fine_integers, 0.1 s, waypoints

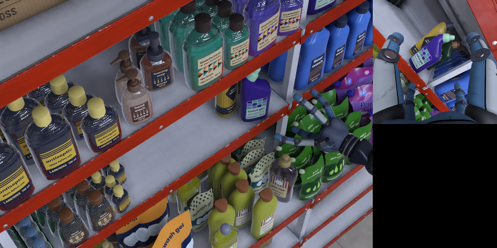R 416 191 1277, 98 22 -1, 22 -97 12, 150, tips 0 -86 147, 86 0 147, 0 86 147, -86 0 147. Base. Camera -203 984 2628, 47 -33 -82, -61 -79 -4
41573,19125,127747,-21582,-3770,-21563,15010,0,-8587,14666,8576,0,14669,1,8569,14672,-8601,-2,14657,0,0,0

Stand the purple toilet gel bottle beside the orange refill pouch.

42496,19662,127751,-19626,3459,-18152,15010,0,-8580,14669,8560,12,14675,-11,8560,14675,-8610,-4,14652,0,1,0
